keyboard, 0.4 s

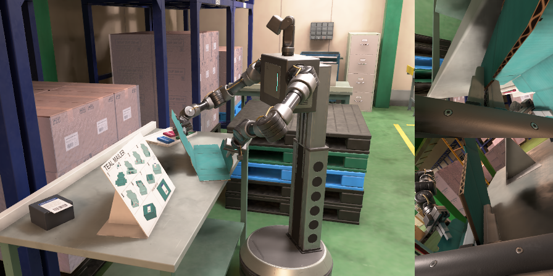R -141 605 2053, 9 -1 -100, -92 39 -9, 3. L 105 687 1902, -29 73 62, -95 -30 -8, 3. Base. Camera 1589, 0 30 95, 100 1 0

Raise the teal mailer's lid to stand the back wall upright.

R> x2 L> x3
